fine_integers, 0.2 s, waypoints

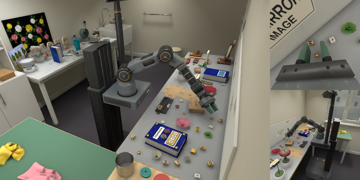R 685 67 888, 71 -39 -59, -54 -84 -10, 32. Base. Camera 653 -1017 1677, -39 76 -53, 90 43 -5
68466,6722,88850,25335,-8161,13265,3197,0,0,0

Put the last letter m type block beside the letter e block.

72771,6870,87642,25262,-5239,14459,3197,-1,0,-3
